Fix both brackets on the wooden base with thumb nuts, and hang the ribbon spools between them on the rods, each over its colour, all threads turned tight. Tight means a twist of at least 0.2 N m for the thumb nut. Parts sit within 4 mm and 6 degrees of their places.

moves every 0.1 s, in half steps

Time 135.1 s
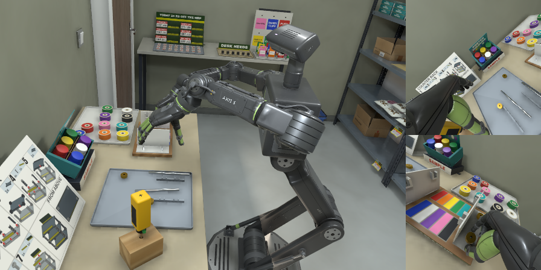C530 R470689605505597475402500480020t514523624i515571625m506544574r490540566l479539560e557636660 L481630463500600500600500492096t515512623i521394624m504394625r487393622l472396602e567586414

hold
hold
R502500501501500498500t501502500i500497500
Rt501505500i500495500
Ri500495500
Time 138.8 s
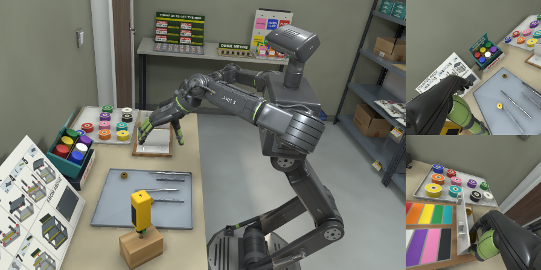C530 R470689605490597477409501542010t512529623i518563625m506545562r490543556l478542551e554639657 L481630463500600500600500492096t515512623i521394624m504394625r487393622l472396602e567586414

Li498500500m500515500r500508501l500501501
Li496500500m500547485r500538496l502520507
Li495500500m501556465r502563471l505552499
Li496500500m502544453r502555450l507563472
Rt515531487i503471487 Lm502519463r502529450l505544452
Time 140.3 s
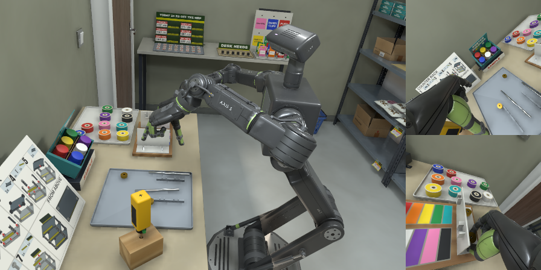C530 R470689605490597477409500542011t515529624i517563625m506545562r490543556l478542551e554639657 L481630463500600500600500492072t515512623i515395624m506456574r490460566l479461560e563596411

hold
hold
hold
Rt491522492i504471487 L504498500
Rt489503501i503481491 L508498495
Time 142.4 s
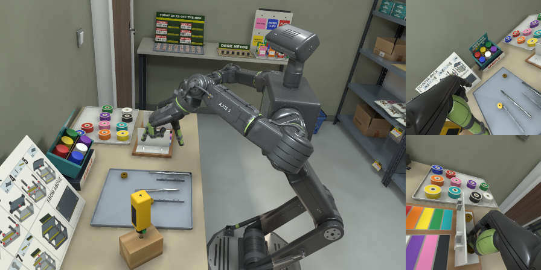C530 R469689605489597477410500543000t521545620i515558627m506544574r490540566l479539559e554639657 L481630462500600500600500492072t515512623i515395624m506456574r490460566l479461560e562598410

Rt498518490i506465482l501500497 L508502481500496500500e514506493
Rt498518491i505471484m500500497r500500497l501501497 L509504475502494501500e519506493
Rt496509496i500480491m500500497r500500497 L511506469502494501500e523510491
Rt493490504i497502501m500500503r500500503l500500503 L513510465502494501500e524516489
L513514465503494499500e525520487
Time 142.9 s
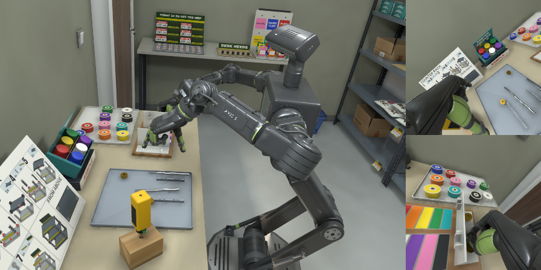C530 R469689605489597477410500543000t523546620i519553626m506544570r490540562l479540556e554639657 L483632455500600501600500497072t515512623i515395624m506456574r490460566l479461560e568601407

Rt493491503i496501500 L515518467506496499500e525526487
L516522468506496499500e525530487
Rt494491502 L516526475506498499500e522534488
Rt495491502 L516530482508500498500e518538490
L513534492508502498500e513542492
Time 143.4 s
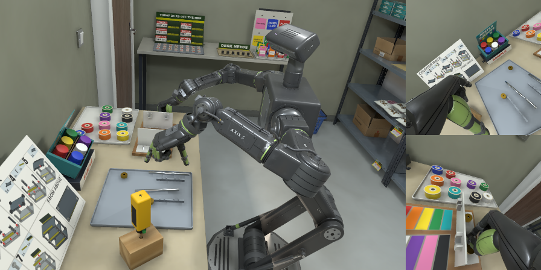C530 R469689605489597477410500543000t521545620i516555627m506544574r490540566l479539560e554638657 L487640447501600508600499499072t515512623i515395624m506456574r490460566l479461560e574611404

Rt496494501i501490497m500500499r500500499l500500499 L511536502508504498500e506540494
Rt497505496i503477491m500500497r500500497l500500497 L508538513511506498500e498542496
Rt499516491i506468484l501500497 L506536523511510498500e491544499
Rt498514492i504472485m500500497r500500497e500502500 L504534534508514498500e486542500
Rt496507496i500481491m500500497r500500497l501501498 L502532542507516500500e479542503
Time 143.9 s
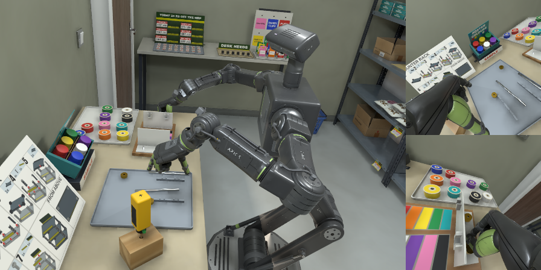C530 R469689605489597477410500543000t523544619i518550625m506544571r490540563l479539557e554639657 L488650452504598517600497491072t515512623i515395624m506456574r490460566l479461560e573623403

Rt493488503i497506501m500500503r500500503l500500503 L500526548507518500500e472538506
L500524552506518499500e466536509
Rt493487504i496505501 L499518557503520502500e465530510
L501514558503520502500e464526512
Rt494487504i499500500 L500510555502518501500e464520512
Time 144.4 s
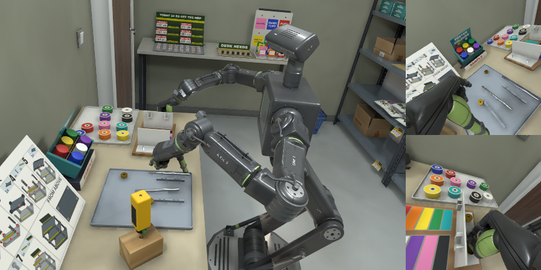C530 R469689605489597477410500543000t521543619i516557627m506544574r490540566l479539560e554639657 L487656466507598521596499474072t515512623i515395624m506456574r490460566l479461560e565632405

Rt495489504i500498499 L501506550499518502500e464514512
Rt496494502i502488497r500500499l500500499 L501504546499516502500e465510513
Rt497506498i504477491m500500497r500500497l500500497 L503502540499514502500e472506510
Rt499517492i506469483 L501500532499512502500e478502508
Rt499516493i505474486m500500497r500500497l501500497 L501500524499508502500e485502505
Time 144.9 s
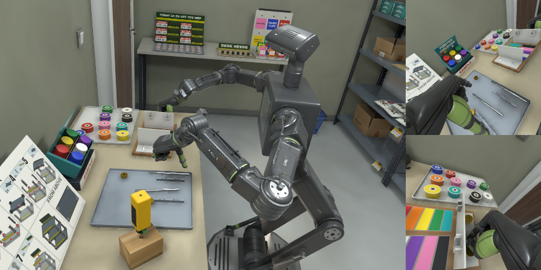C530 R469689605489597477410500543000t521541619i518548625m506544572r490540564l479539557e554639657 L487658478509598519592499460072t515512623i515395624m506456574r490460566l479461560e557634408

Rt497508497i502483492m500500497r500500497l501501498 L502500516499506502500
Rt496499500i501493497m500500497r500500497l501501498 L503498509
Rt495491502i499501500m500500497r500500497l500500498 L502498504
Rt495490502i498502500m500500497r500500497l500500498
Rm500500497r500501498l500500498
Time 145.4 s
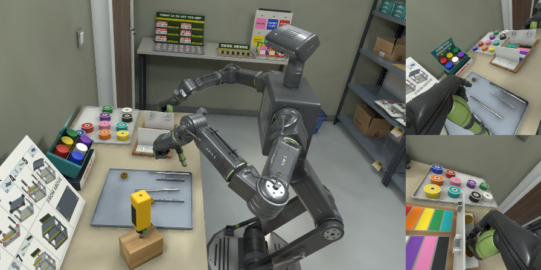C530 R469689605489597477410500543000t520539619i517550625m506544567r490540560l479540554e554639657 L486658480509598518590500457072t515512623i515395624m506456574r490460566l479461560e555634409

R504500500t497500500i501492498m500500499r500502499l500501499
Rt499512495i504480491
Rt500520491i506473485m500500499r500501499
Rt499517492i504478487m500500497r500501498l500501498
Rt498508497i502487494r500501497 L498496503t500492501i500513501
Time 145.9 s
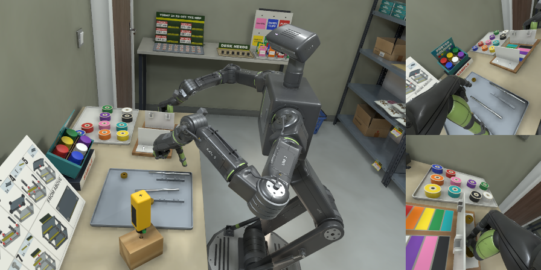C530 R469689605490597477410500543000t520540619i517546624m506544565r490542558l478541553e554639657 L487658480509598518590500457072t515512623i515395624m506456574r490460566l479461560e555634409

R502498504t497499500i501496499m500500497 L486490507t500488501i500517501
R504492505t496490502i498505502m500501497r499501498l500501498 L470494514t500487501i500515501
R505472508t496490502m500501499r499501500l500500499 L448516526503502499500t500487500i500513500
R512446515503496499500t496492501i499502500m500500503r500500502l501499502 L432536532t500487500i500514500
R525422524507490500500t499509497i502488495m500499505r500499503l501499503 L426546533t500487500
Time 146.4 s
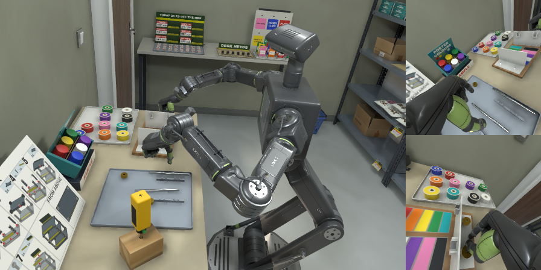C530 R470684607490597478409500542002t517531621i517550625m506545562r490543556l478542551e555637658 L475662484510598519590500457042t515494624i515418625m506456574r490460566l479461560e545640415

R535410530510486499500t502524491i505476487m500499503 L423548534502500501500t500488500i500505500
R541406532511482498500t503527490i505476485m500501500r500500499l500501500 L422548535503502499500t500496500i500504500r500500499
R543406533512482496500t502520493i504484490m500500497r500501497l500501498 L422546535503502499500t500501500i499500500
R545406534512482496500t501509497i502491495m500500497e534460517 L423548534t500501500
R545408534512480496500t500499500i501498500m500500497r500501498l500501498e534460517 L427546532502500501500t501489499i501511499m500500498r500500499l500500499
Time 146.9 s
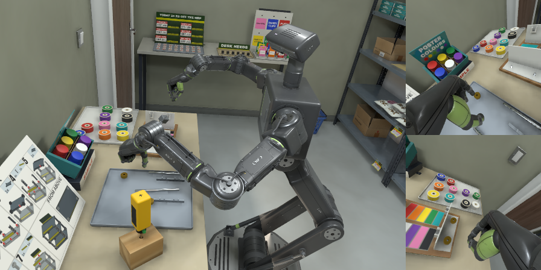C530 R481659616495599487404498528000t516538620i517547624m506544563r490543556l478542551e565626664 L454675494511597521589499455031t515486624i515424625m506456574r490460566l479461560e530648430

R546408532512480496500t500492502i500505502m500501498r500501498l500501498 L438540526t500499500i500501500m500501500r500500501l500499500
R546408532512482496500m500501501r500500501l500499501 L452536519502500501500t500498500i500499500m500500501l500500501
R543412530509484497500t500496501i500502501m500500504r500499503l501498503 L472532510m500500501r500500501l500500501
R538422527509484497500t500497502i499506502m500498513r500497511l501496510 L491528503
R532436521509486497500t499499502i499505501 L498516499
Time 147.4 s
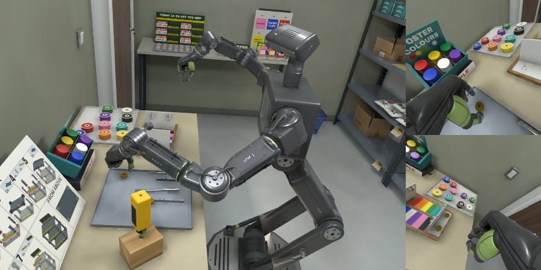C530 R492636625499600497401499512001t516531622i518551626m506544567r490542559l479540554e572619667 L443685499512597522589500455027t515482624i515425625m506456574r490460567l479461560e524651440

R523456512507490497500i499503501
R511478505t499502501i499500500m500501502
R503492502
Rt500502501
Rt500502501 L503498499
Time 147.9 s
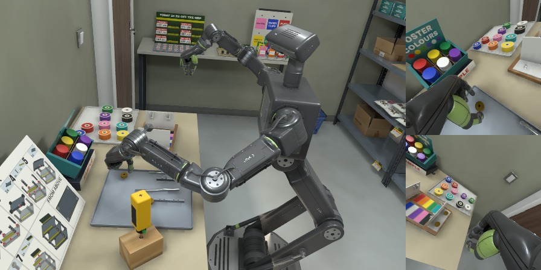C530 R495631627500600500400500508001t515532624i516552626m506544574r490541566l479539560e573617667 L443686499511597522589500455026t515482624i515425625m506456574r490460567l479461560e524652440

R502498497t500503501i500499500
Rt500504500
Rt500505500
Rt500506500i500499500
R501498498t500505500 L500498496
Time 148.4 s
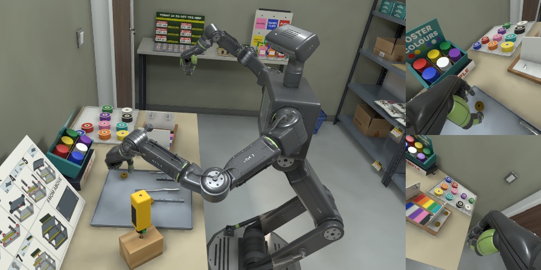C530 R495631627500600500400500508000t515537625i517551626m506544574r490541566l479539560e572617667 L443686499511597522589500455026t515482624i515425625m506456574r490460567l479461560e524652440

R500498496t500505500
Rt501508497i502492497l500501499
Rt501508497i501492497m500500497r500500497l501500497
Rt500504499i500497499
Ri499500500m500500497l500501498
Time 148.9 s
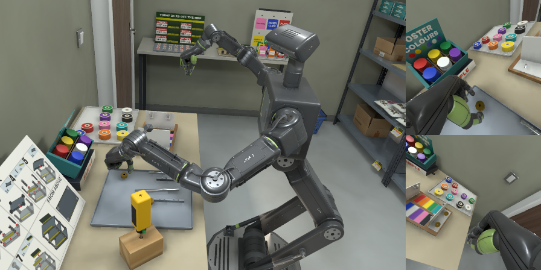C530 R495631626500600500400500508000t515538625i517548625m507544572r490540564l479539557e572617667 L443686498511597522589500455026t515482624i515425625m506456574r490460567l479461560e524652440

Rm500500499l500501500
Rt501504499i500501501m500500501r500500501
Rl500500502
Rt501506498i501496499l500500501
Rm500500498r500500499l500500499 L502510501
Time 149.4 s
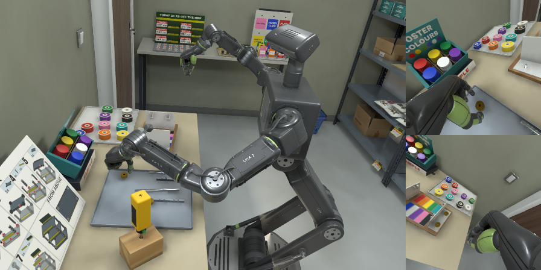C530 R495631627500600500400500508000t515540625i517552626m506544572r490540564l479540558e572617667 L443686498511597522589500455026t515482624i515425625m506456574r490460567l479461560e524652440

Rm500500497r500501498l500500498 L503528502500502500500
Rr500500497l500500498 L503536502
Rm500500498r500501498l501500498 L503532502
L502520501
L503508499
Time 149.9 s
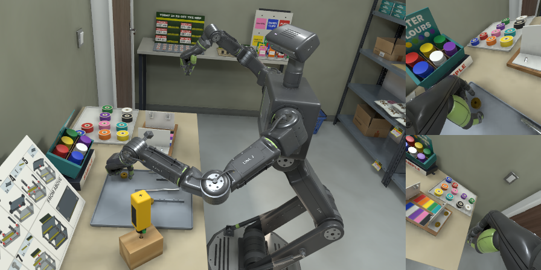C530 R495631627500600500400500508000t515540625i517551626m507544569r490541561l479540555e572617667 L443694499511597522589500454026t515482624i515425625m506456574r490460567l479461560e525655441

hold
hold
Ri501496499 L501498498t500498500
Lt500494500i500504500
Rt500504498
Ri500497499 Li500504500
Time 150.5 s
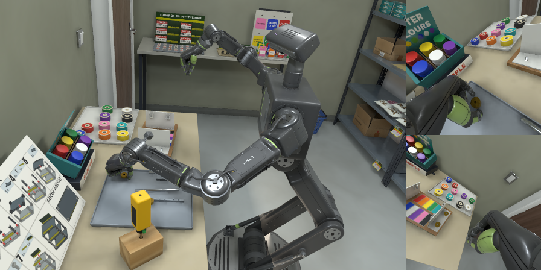C530 R495631627500600500400500508000t515540624i518551626m507544569r490541561l479540555e572617667 L443694499511597522589500454020t516477624i515428625m506457574r490460567l479461560e525655441

Lt500496500i500504500
Lt500496500i500504500
Li500504500
Lt500496500i500504500
Lt500496500i500504500
Rt501504498 Lt500496500i500504500
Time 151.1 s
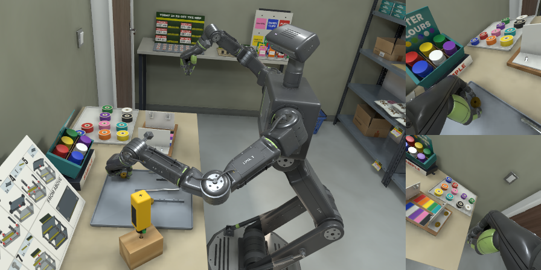C530 R495631627500600500400500508000t515539624i517550625m507544569r490541561l479540555e572617667 L443694499511597522589500454012t516472625i515433626m506457574r490460567l479461560e525655441

Lt500499500i500501500
Lt500494498i501506498m500500499r500500498l500500498
Lt500488497i501512497m500500497r500500497l501500497
Lt501486496i502514496
Rt500504499i500499499 Lt501486496m500500497r500500497l501499497
L504484505500498500500t501486496i502514496m500500497r500500497e497490498
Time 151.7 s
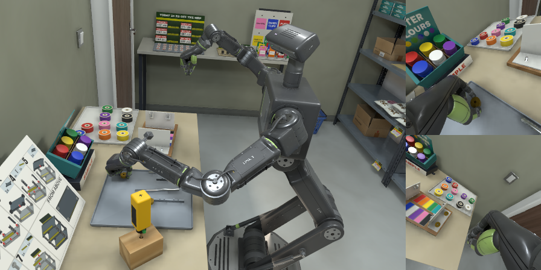C530 R495631627500600500400500508000t514538624i517549625m507544569r490541561l479540555e572617667 L443694499511597522589500454010t515470624i516435625m506456571r490460563l479460556e525655441

L506466513500496500500m500500497l500500498e493480496
Ri501500500 L511458538502488501500m500500497r500500497l500500498e491486503
Ri501501500 L519464570500478500500e488500518
L525472595500472500500m500500497r500500497l500499498e482506536
L525474602499468502500e476506549
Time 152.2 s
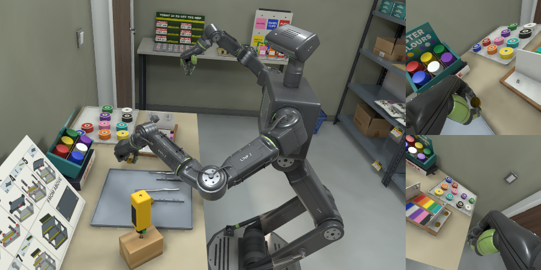C530 R495631627500600500400500508000t514538624i518549625m507544569r490541561l479540555e572617667 L447685516507597524596500471010t515470624i515435625m506456566r490460559l479460554e522653444

L525474602500468500500m500500497r500499498l500499498e471504560
R503498499 L527476601500468500500e470504569
L526478593500470500500e472502573
Rt500504498 L522480583502472501500t502486496m500499498r499499499l500499499e477500573
L516494560502480501500
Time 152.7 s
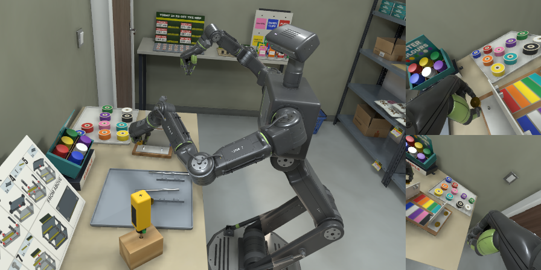C530 R495631627500600500400500508000t514538624i518549625m507544569r490541561l479540555e572617667 L452680541500597525600501498010t515470624i515435625m506456563r490459557l478459552e515654462

L510514533500490500500
L505518510r500499499
Ri500502500 L502508501500498500500
Ri500502500 L503500499
Ri500502500
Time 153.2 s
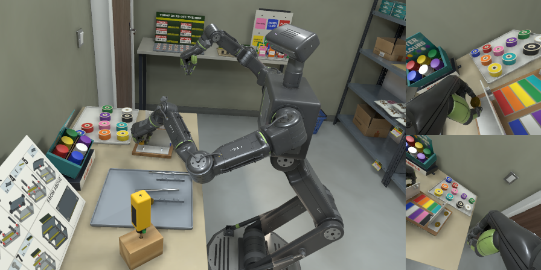C530 R495631627500600500400500508000t514538623i518549625m507544569r490541561l479540555e572617667 L453683544499597524600501501010t516470624i515435625m506455563r490458556l478458551e514655467

Ri500502500
Ri500502500
Ri500502500
Ri500502500
Ri500502500
Ri500502500
Ri500502500
Ri500502500 L504500498
Rt500504499i500502500 L506504499
Ri500502500 L507506500
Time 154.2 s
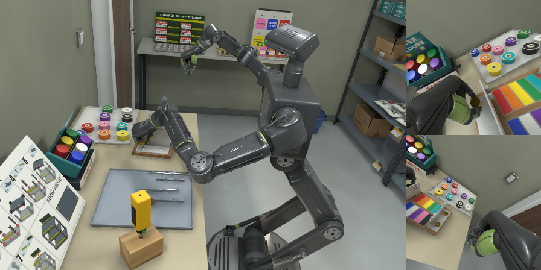C530 R495631627500600500400500508000t514538623i519549625m507544569r490541561l479540555e572617667 L454684544499597524600500501010t516470624i515435625m506455563r490458556l478458551e515656466

Ri500502500 L509506501
Ri500502500 L507506500
Ri500502500 L506508499
Ri500502500 L506508499
Ri500502500 L503510499
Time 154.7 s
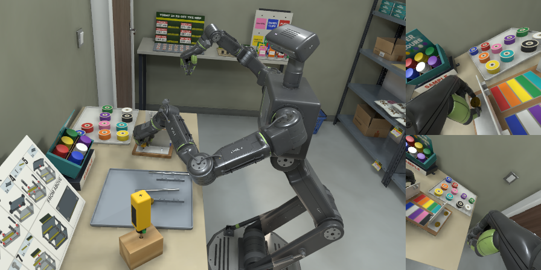C530 R495631627500600500400500508000t514538624i519549625m507544569r490541561l479540555e572617667 L455686545499597524600501501010t516470624i515435625m506455563r490458556l478458551e515657466

Ri500502500 L501510498
Ri500502500 L501508498
L502506497
hold
L502500497
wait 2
Lt500490498i501510498
Lt500497499i500503499
Lt500501500i500499500
Lt500503500i500497500
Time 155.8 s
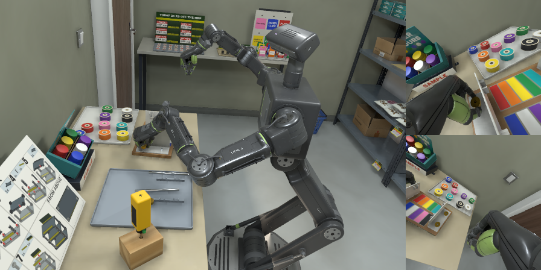C530 R495631627500600500400500508000t514538624i519549625m507544569r490541561l479540555e572617667 L455689545499597524600501501012t516471624i515434625m506455563r490458556l478458551e516659466

Lt500503500
hold
Lt500502500m500501502r500501502l500501501
Lm500501506r500500504l500502503
L506496494t499501500m500502507r500501503l501502506
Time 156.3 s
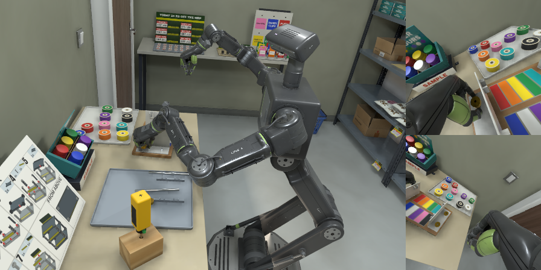C530 R495631627500600500400500508000t514538624i519549625m507544569r490541561l479540555e572617667 L455689545499597524600501501016t516475624i515431625m506457566r490459559l478460553e516659466

L522494481t499501500m500501507r500501506l500501504
L533494474m500500502l500500502
L517496496m500500502r500501505l500500502
L500498526m500500502r500500502
L502496544i501505499
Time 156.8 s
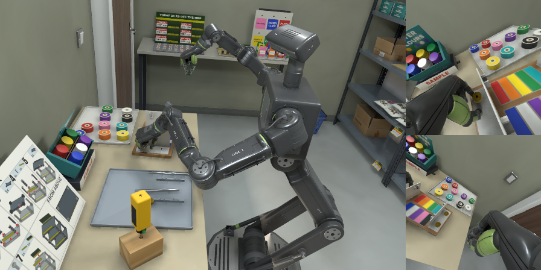C530 R495630626500600500400500508000t514538624i519549625m507544569r490541561l479540555e572617667 L458688544499597524600501502019t515475624i514425626m507457572r490460565l478460558e517660465

L507498548m500499502l501500501
Rt500503498 L475498531i502511499e487486532
Ri500502500 L445496505i502511499e485476524
L462494478i500502500r500500501
Rt500504499 L496498462i500498500m500500501l500501501
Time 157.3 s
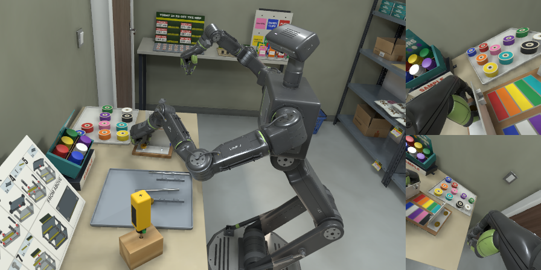C530 R495631627500600500400500508000t514537623i519548625m507544569r490541561l479540555e572617667 L451688548500597524600500501017t519477625i516434625m507457573r490460565l479460558e514657471

L498500451
L497498450t494497499
L529500466t492491499
L559500493t495490498
L540500519t499497500
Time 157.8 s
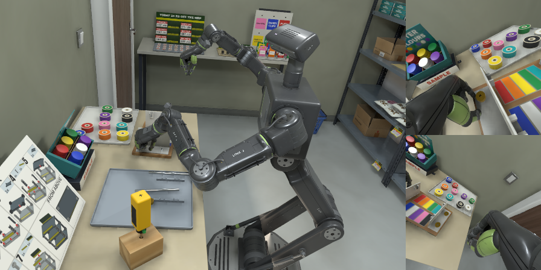C530 R495631626500600500400500508000t514537623i519548625m507544569r490541561l479540555e572617667 L458688541499597525600501501015t513474624i515431625m507457574r490460566l479461559e517659462

L509498534t502500500
L506496547i500501500
L507498548t502501500
L474498529i502509499e487486532
L443498504t500501500i501509499e485478524
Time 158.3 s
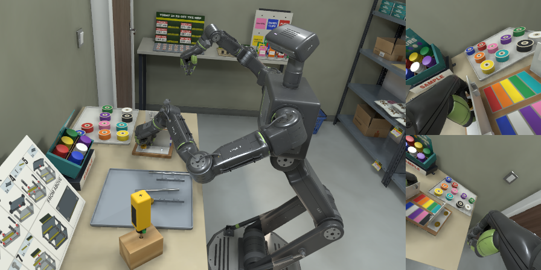C530 R495631627500600500400500508000t514537623i519548625m507544569r490541561l479540555e572617667 L454688550499597524600501501016t515475624i515431625m507457574r490460566l479461559e515658470

L462496478i500502500
L497498460
L498498451i500499500
L495498452t494497499i500499500
L529498466t493491499
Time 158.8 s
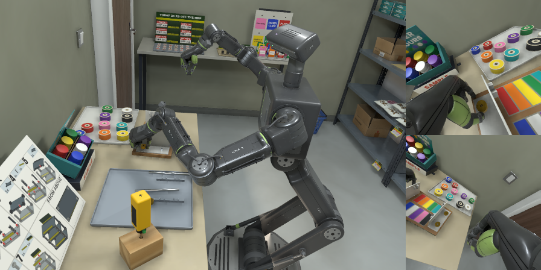C530 R495631627500600500400500508000t514537623i519548625m507544569r490541561l479540555e572617667 L452688541499597524600501501021t516480625i515431625m507457574r490460566l479461559e516658465

L560500491t495489499
L541500517t499497500
L506498535t501500500
L504496545t502502500
L508498546i501504500e490494534
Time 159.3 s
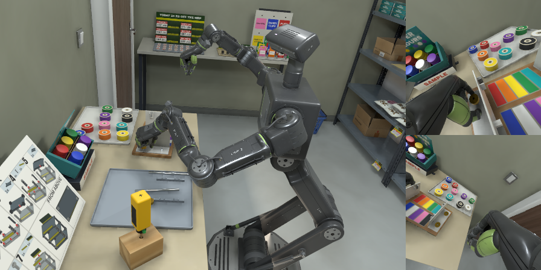C530 R495631627500600500400500508000t514537623i519548625m507544569r490541561l479540555e572617667 L458688547499597524600501502020t514475624i514423626m507457574r490460566l479461559e516660467

L474498529i502509499e487484532
L443496504i501510499
L464496479i500502500
L497498460
L498498451i500498500
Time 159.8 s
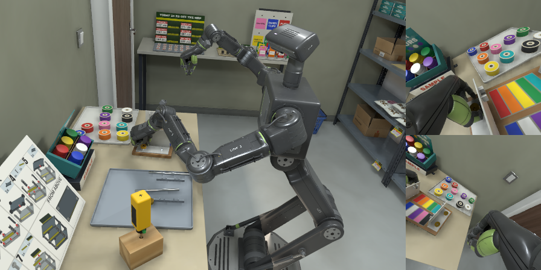C530 R495631627500600500400500508000t514537623i519549625m507544569r490541561l479540555e572617667 L452688546499597525600500501021t520481625i515432625m507457574r490460566l479461559e515657469

L495498452t494497500
L529500466t493491499
Ri500502500 L560500491t495489499
L540498519t499497499
L506498535t501500500
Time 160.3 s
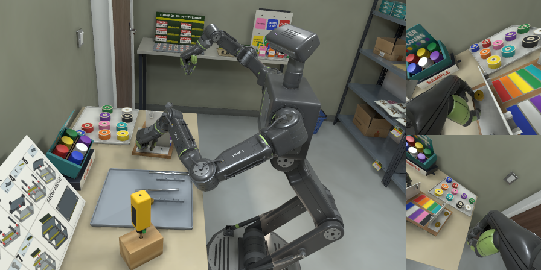C530 R495631626500600500400500508000t514537623i519549625m507544569r490541561l479540555e572617667 L458689542499597524600501502016t513474624i514428625m507457574r490460566l479461559e518660463

L504496545t502502500i500501500e488492533
L508498546i501505500
L474498529i502509499
L443498504i502510499
L462496478i500502500
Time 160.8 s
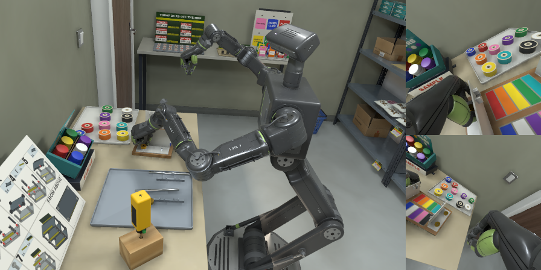C530 R495631627500600500400500508000t514537623i519549625m507544569r490541561l479540555e572617667 L451689549500597524600500501017t516477624i516433625m507457574r490460566l479461559e514657472

L497498460i499499500
L498498451
L497498450t494496499
L529498466t493491499
L560500491t495489499
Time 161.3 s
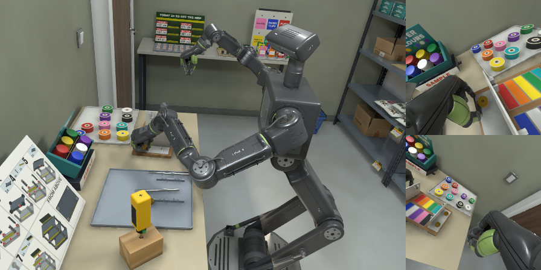C530 R495631626500600500400500508000t514537623i519549625m507544569r490541561l479540555e572617667 L456689540499597525600501501017t514476624i515431625m507457574r490460566l479461559e517659463

L542500520t499497500e502504501
L506498535t501501500
L504496545t502502500i501501500
L508498546
L474498529i502509499
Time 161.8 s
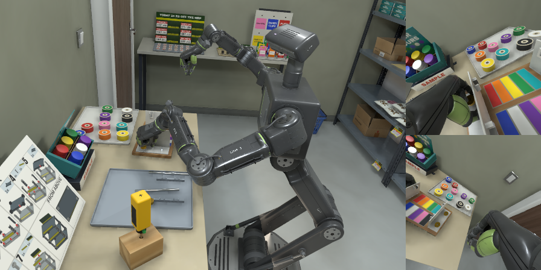C530 R495631627500600500400500508000t514537623i519549625m507544569r490541561l479540555e572617667 L458689549499597524600500501018t514475624i515428626m507457574r490460566l479461559e516659468

L443496504i501510499
L464494479i500502500
L496498462
L498498451i500498500
L488498449
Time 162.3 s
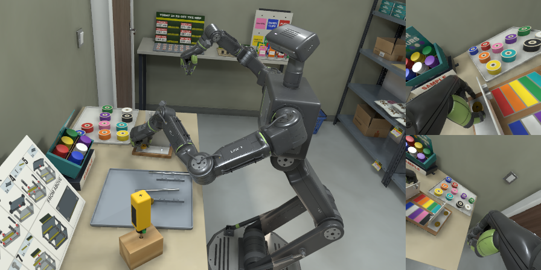C530 R495631627500600500400500508000t514537623i519549625m507544569r490541561l479540555e572617667 L451688544499597525600500501025t519485625i515431625m507457574r490460566l479461559e515658467

L485498464t493491499
Lt495488498
Lt498492499
Lt501499500
Lt502502501
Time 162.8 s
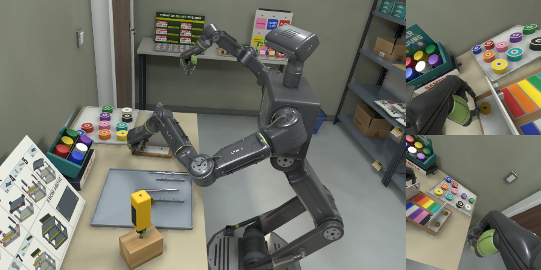C530 R495631627500600500400500508000t514537623i519549625m507544569r490541561l479540555e572617667 L450689541499597524600501501014t513473624i515431625m507457574r490460566l479461559e516658465

hold
Lt502503500
Lt502503500
L527500499
L565498502t502502500e514512475
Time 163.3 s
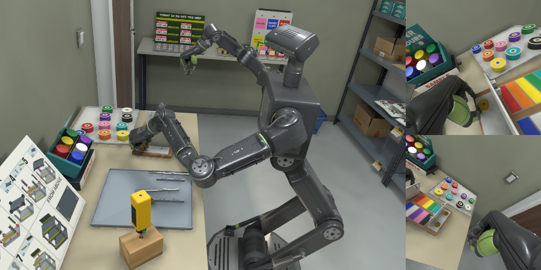C530 R495631627500600500400500508000t514537623i519549625m507544569r490541561l479540555e572617667 L453689541499597524600501501017t515476624i515431625m507457574r490460566l479461559e516658464

L560498510e508508488
L520498525t500499500
L500500540501500498500i500502500
L511498550
L494500539i501508500
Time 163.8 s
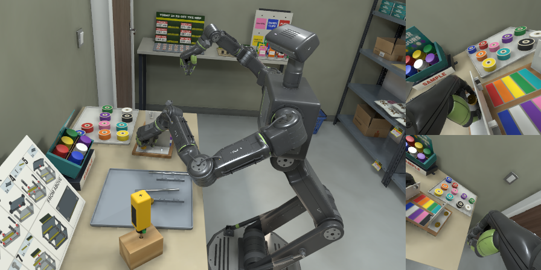C530 R495631627500600500400500508000t514537623i519549625m507544569r490541561l479540555e572617667 L458689549499597525600500502020t515476624i514424626m507457574r490460566l479461559e516659468

L453498517i502511499
L447496490i501505499
L483496468i500500499
L502498456i499498500
L493498448
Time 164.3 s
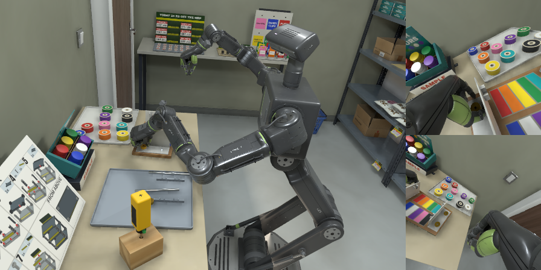C530 R495631627500600500400500508000t514537623i519549625m507544569r490541561l479540555e572617667 L452689545500597525600500501023t521482625i515431625m507457574r490460566l479461559e515658468

L511498457t493495500e507498464
L550500475t492490499
L553500506
L519498529t500499499
L502496542t502501500
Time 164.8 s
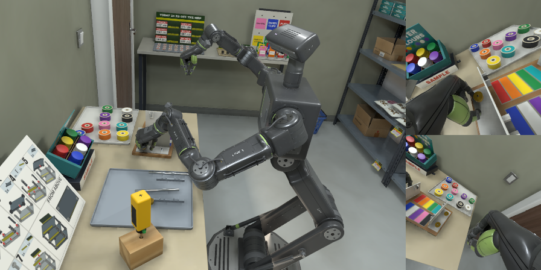C530 R495631626500600500400500508000t514537623i519549625m507544569r490541561l479540555e572617667 L458689543499597524600501502018t513475624i514426626m507457574r490460566l479461559e517659464

Rt500504499 L512498548t502501500i501503500
L494498539
L453498517i502511499
L448496488i501505499
L483498468i500501500
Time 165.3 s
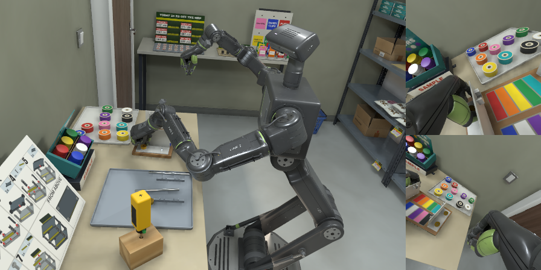C530 R495631627500600500400500508000t514538623i519549625m507544569r490541561l479540555e572617667 L451689549500597525600500501017t517477625i516433625m507457574r490460566l479461559e514658472

L502498456i500499500
L493498448e505496463
L511498457t493495499e507498464
L550498478t493490498e514510464
L555500507t497494499
